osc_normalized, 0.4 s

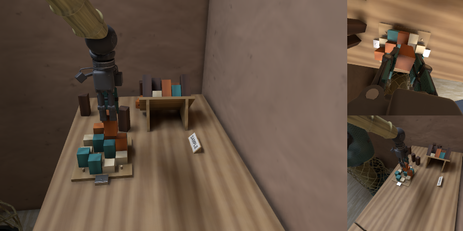R 599 -327 193, 2 1 -100, -53 -85 -2, 37. Base. Camera 335 -1075 591, 50 73 -47, 83 -55 3

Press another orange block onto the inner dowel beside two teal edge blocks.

[-0.307, -0.002, -0.197, 0.004, 0.000, 0.148, 1.00, 0.000, 0.000, 0.000]
